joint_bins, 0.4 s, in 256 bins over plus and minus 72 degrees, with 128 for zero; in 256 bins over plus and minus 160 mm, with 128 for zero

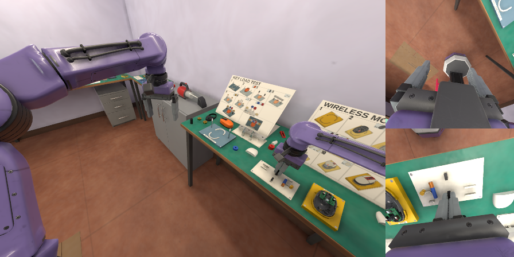R joints 120 46 55 90 -40 -95 101, 552 -271 855, 0 0 -100, 61 79 0, 6. L joints 152 24 36 75 3 -114 62, 529 229 1083, 0 0 -100, 0 -100 0, 94. Torso joints 605. Base. Camera 135 20 1336, 78 18 -59, 22 -97 0

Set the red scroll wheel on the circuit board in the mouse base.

138 127 127 126 138 118 130 19 128 128 128 128 128 128 128 255 128 128 128 128
